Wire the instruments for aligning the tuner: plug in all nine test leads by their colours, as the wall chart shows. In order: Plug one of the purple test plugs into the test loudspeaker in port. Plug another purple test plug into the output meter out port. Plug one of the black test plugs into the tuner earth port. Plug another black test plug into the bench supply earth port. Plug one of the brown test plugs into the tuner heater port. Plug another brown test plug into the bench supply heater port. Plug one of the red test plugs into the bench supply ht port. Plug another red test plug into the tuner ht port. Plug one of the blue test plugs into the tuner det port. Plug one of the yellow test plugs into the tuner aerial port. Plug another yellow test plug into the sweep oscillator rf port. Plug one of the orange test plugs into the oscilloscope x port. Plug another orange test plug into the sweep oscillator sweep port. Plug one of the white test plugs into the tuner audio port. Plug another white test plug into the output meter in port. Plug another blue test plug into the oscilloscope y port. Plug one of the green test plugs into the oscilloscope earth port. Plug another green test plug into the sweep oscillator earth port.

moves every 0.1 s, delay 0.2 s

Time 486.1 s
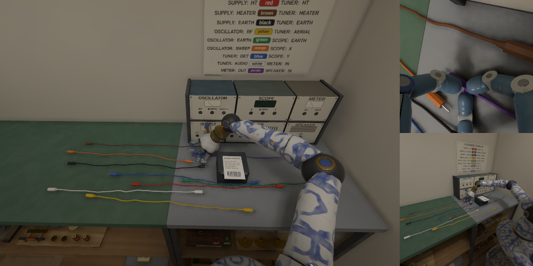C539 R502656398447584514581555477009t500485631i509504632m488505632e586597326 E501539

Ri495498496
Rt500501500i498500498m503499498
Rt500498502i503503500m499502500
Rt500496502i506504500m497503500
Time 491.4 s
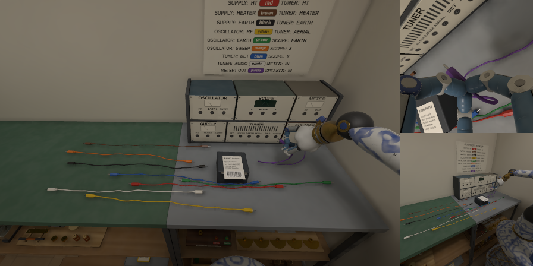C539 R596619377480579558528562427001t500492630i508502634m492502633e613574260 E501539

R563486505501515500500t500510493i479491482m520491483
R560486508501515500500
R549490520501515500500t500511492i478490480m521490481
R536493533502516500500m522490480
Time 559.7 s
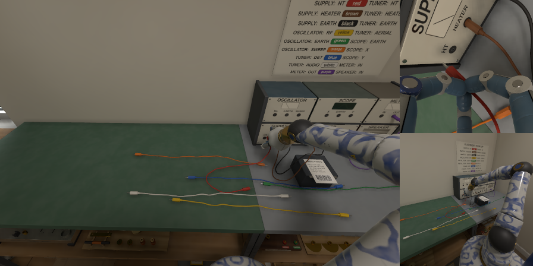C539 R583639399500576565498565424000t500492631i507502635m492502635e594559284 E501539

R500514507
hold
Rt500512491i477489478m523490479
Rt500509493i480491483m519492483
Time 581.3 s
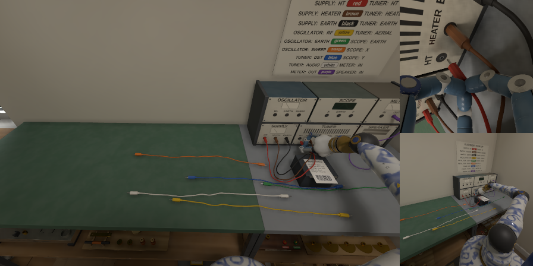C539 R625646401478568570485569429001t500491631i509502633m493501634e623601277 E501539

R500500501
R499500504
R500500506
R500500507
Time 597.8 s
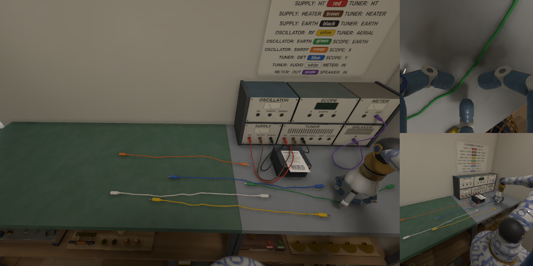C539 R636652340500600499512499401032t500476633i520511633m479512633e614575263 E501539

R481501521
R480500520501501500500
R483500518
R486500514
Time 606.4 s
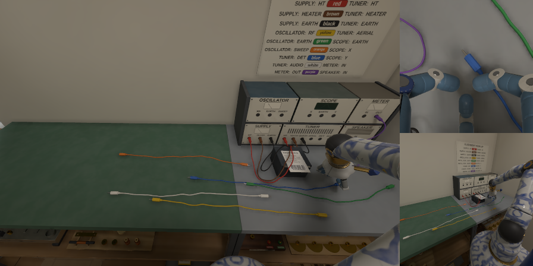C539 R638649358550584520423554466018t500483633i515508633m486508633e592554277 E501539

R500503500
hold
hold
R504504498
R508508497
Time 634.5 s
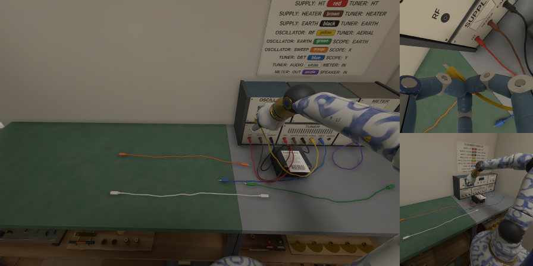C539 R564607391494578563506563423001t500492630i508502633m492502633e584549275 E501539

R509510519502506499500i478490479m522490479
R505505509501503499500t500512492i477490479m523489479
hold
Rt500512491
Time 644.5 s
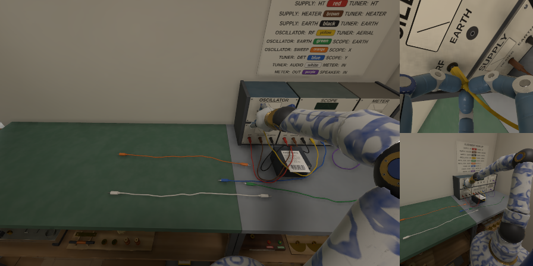C539 R569612407502558581498581442009t500485633i511506633m492505633e571545281 E501539

R500500504t500512492i483490486m514492487
R500501506t500509495i487492490m511494490
R501501508m512493490
R501500509
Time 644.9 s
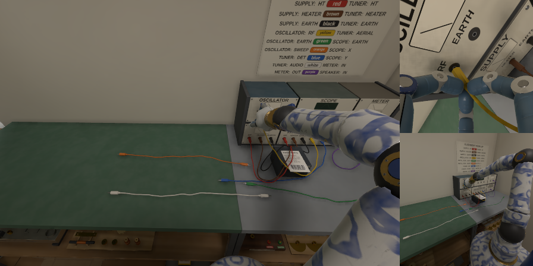C539 R569612408502558582498582442005t500488630i508506632m492504632e572545282 E501539

R500500510i487491490m513493490
R500501510t500505498i486491489m514493489
R500501510t500506497
R500501510i485490488m516491488
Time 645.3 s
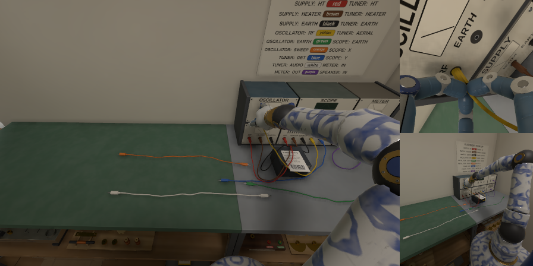C539 R569612410502558581498581442002t500492628i508506631m492504631e573546284 E501539

hold
R500501505t500506497i484489487m517490487
R499501500i483488486
R499501500t500507496i483488485m518490485
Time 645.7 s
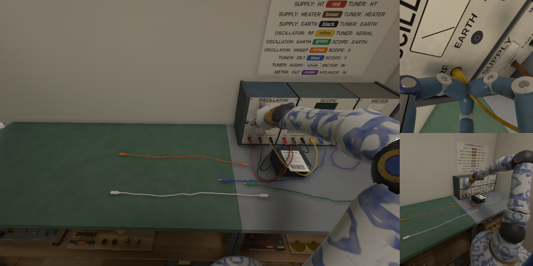C539 R569612410502558581498582442002t500492628i508506631m491505631e573546283 E501539

Rt500508495i482488484m519490484
Rt500509495i481488483m519490483
Ri480488482m520490482
R500500501
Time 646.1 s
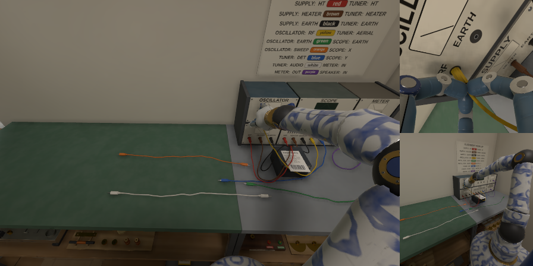C539 R569612409502558582498582442001t500492628i507505632m492504632e572545282 E501539

hold
Rt500510494i480488481m521489481
hold
R500500500
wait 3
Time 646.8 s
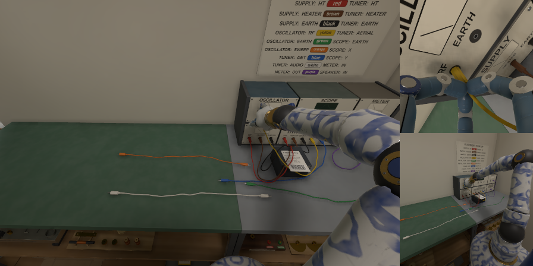C539 R569612409502558581498582442001t500492629i507504633m492503633e572545282 E501539

Rt500511493i479488480
R500500501t500509495i482490483m518491483
R500500502t500501499i492495492m508497492
Rt500493503i504502498m497503498
Rt500491504i507504500m493505500
R499500502t500490505i508505501m493506501
Rt500492504
Rt500497501i502501500m498502500
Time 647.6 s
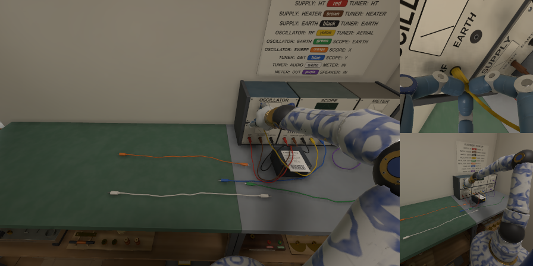C539 R569612409502558581498582442015t500485632i513508632m487507632e572545282 E501539

Rt500501500
R500500499m501499500
hold
R500495495499502500500
R501489488499506501500
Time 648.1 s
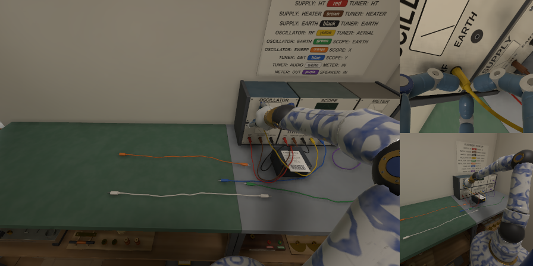C539 R569612409502558581498581442019t500483633i515509632m485509632e572545282 E501539

R501491483498513503500
R501499482496520504500
R499503483495525504500
R496501484495527504500
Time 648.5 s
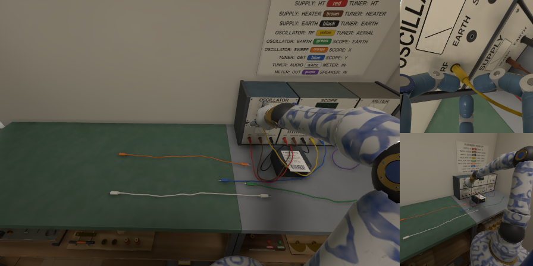C539 R570609403512560579488580441018t500483633i515509632m486508633e562541278 E501539

R488495487496527505500
R479488492496527505500
R467481497495527504500
R456475501495527504500
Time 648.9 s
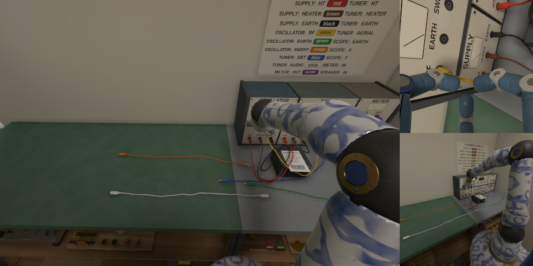C539 R567608397536566566460574447018t500483633i515509632m486508633e554540280 E501539

R454479501495528505500
R459490500495528505500
R471510499495526504500
R484532496495524504500
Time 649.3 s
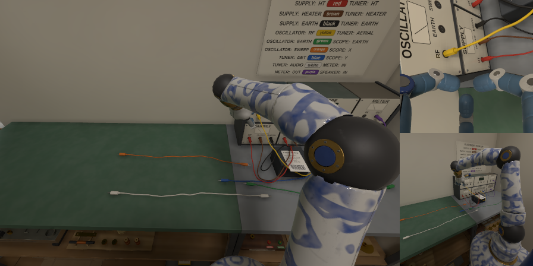C539 R550600396553574543436567463018t500483633i515509632m486508633e550547298 E501539

R496546494496521503500
R503551493497518502500
R507553493497516503500e505519522
R508553493497515503500
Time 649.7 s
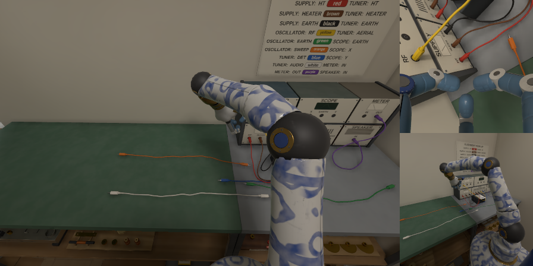C539 R545614393559578519423562483018t500483633i515509632m486508633e546556311 E501539

R508553493497515503500
R507552492498515503500
R507545493498513503500
R505535495498510503500
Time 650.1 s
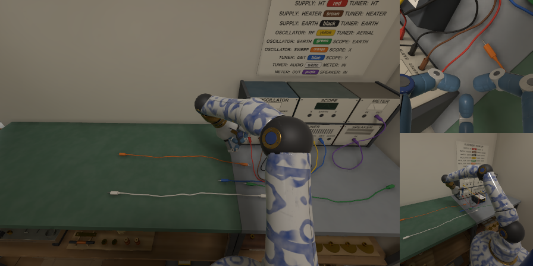C539 R548637389559581502419559499018t500483633i515509632m486508633e548565320 E501539

R504521497499506502500
R502509499
R500501499500501500500
hold
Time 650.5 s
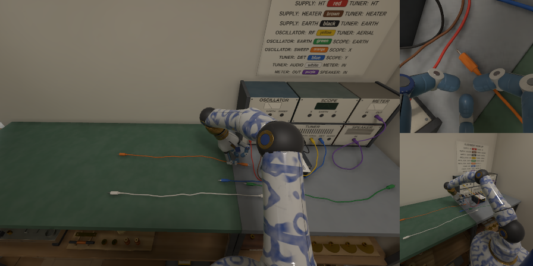C539 R550651387556582493418557509018t500483633i515509632m486508633e549569324 E501539

hold
R502502498
R505506494500501501500
R507508493
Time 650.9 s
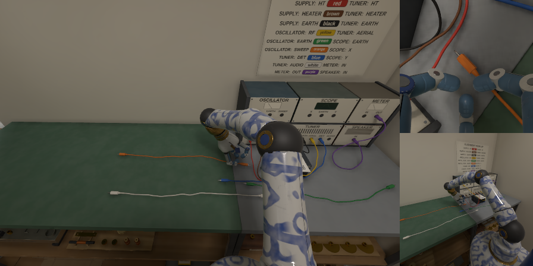C539 R550651387556582492418557509018t500483633i515509632m486508633e549569324 E501539

R506509493500501500500
R503509496
R501509498
R501507499
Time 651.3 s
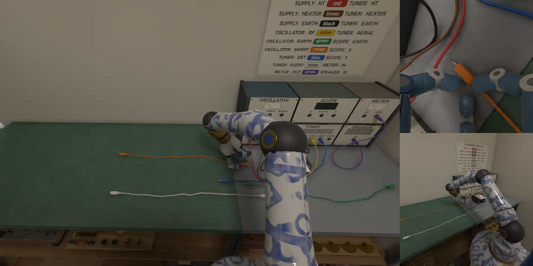C539 R552655384556583492418556511018t500483633i515509632m486508633e551569323 E501539

hold
R501503500t500503500i498500501m503500501
Rt500500499i496499501m505499501
hold
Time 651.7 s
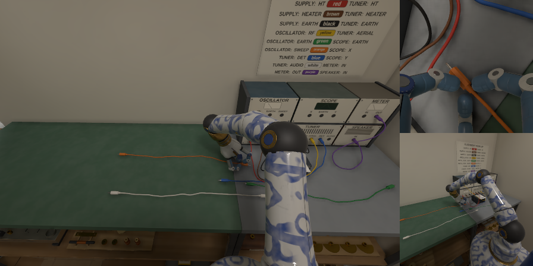C539 R552656384555583492418556511017t500483633i515507632m485507632e551569324 E501539

R501504500500500500500i495499500m505498500
Ri495499500m506499499
Ri495499500m506499499
Ri499501500m501501500
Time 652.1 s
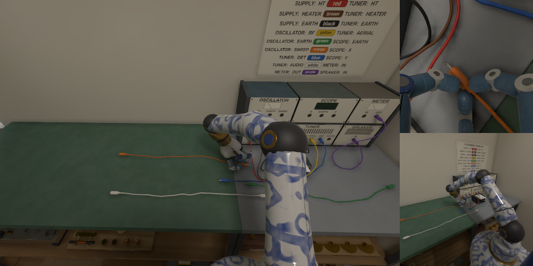C539 R552656384555583492418556511011t500483632i511505632m490504633e551569324 E501539

Rt500503500i496500498m504499498
Rt500504499i494499496m506499496
hold
Rm506498496
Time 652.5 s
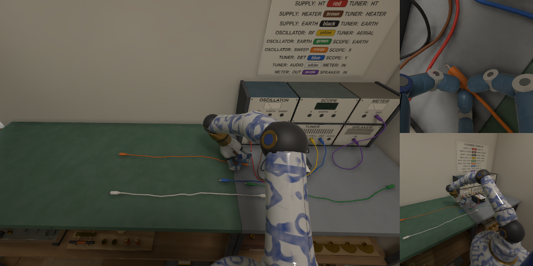C539 R552656384555583492418556511009t500483632i511504633m491503633e551569324 E501539

hold
hold
R501488499500495500500
R501472499500489499500
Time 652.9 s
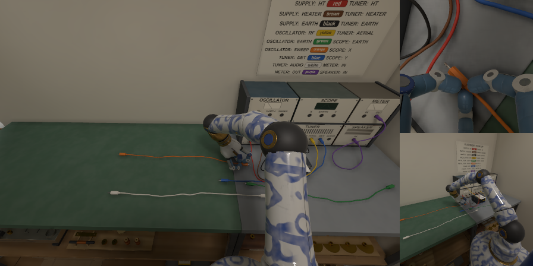C539 R552656384555583492418556511008t500485631i511504632m492503633e551569324 E501539

R501454499501484499500t500502499i494498497m506498496e505473475
R500444499501481499500t500502499i493498497m507498496e506469468
R500440498501479499500t500503499i493497496m508497495
R500440498501478498500t500503499i492497495
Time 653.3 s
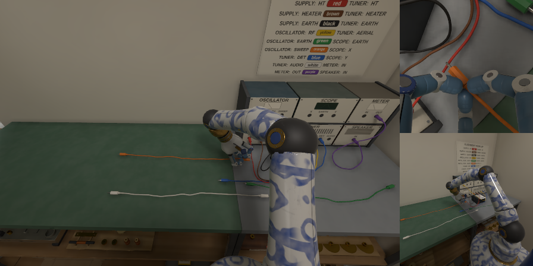C539 R553642384556583503418556496006t500487631i510504632m492503633e553558313 E501539

R507442499501477498500t500503499i491496494m510496493
R515447499501476499500t500504499i490496494
R530460500501476499500i489496493m511495492
R544475500501475498500t500503499i488496493m512496492
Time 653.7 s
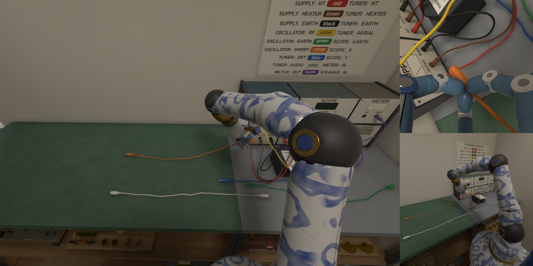C539 R554616384553581523424558470003t500489630i509503632m492502633e554545294 E501539

R555490500501476498500t500504498i488496492m513495491
R560500500501478499500t500505498i487495491m514495490
R562504501502478499500t500505497i486495490m515494489
R563505500502478499500t500506497i485494489m516494488e521500484
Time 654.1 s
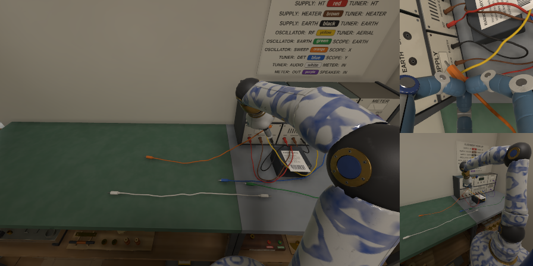C539 R574607385543580542441560446002t500491630i509502633m492501633e556540278 E501539

R563505500502478499500t500507496i484494488m517493487e535506489
R563506502501478499500i484494487m517493486e556515489
R561505504501478499500t500508495i483493486m518492485e575528488
R559504507502478499500i482493485m519492484e579539490
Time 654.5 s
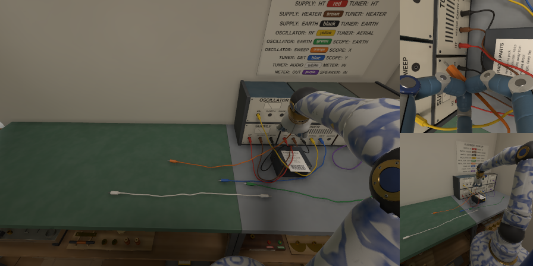C539 R600609385528579555463562431001t500491630i509502633m492501634e571542273 E501539

R548503519503477499500t500509494i481492485e568546505
R534505531502478499500i481492484m520491483
R518506533501483499500t500510493i480491483m521491482
R507504527501488499500i480491482m522490481
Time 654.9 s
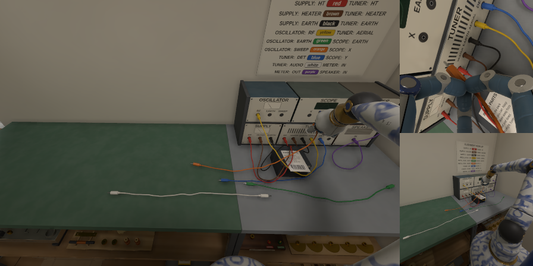C539 R622611392508577563488563423001t500491630i508502634m492501634e600561275 E501539

R501502515t500511492i479491481m522490480
Rt500512492i478490480m523490479
R500499500501500500500t500512491i478490479m524490478
R500499500501500500500t500513490i477490478m524489477
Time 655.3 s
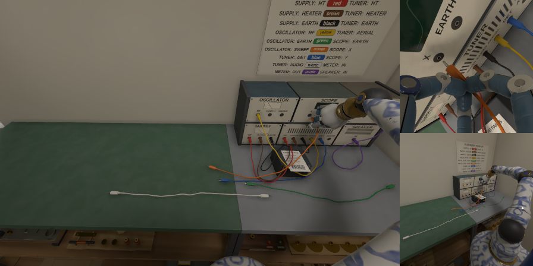C539 R625613401499577564500564423001t500491631i508502634m492501634e605569282 E501539

hold
R499500500
hold
R499499501499501500500
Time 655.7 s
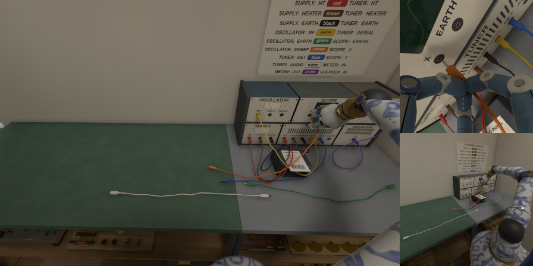C539 R625612401499576564500564424000t500492631i508502634m492501634e605569282 E501539

R498498503498501500500
R498498503498501500500
R499499502
R499499503
